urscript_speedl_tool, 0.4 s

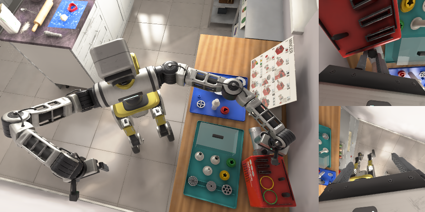R -339 816 95, 0 100 0, -95 0 -31, 110. L 433 1057 226, 1 100 -2, -85 2 52, 26. Base. Camera 2076, -8 90 42, 100 9 0

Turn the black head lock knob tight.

speedl(in_tool([0.000, 0.000, 0.000, 0.00, 0.00, 0.00]), a=5) # right
rq_move(0) # right
speedl(in_tool([0.001, 0.004, 0.000, 0.01, 0.00, -0.76]), a=5) # left
rq_move(172) # left
set_base([0.000, 0.000, 0.000])
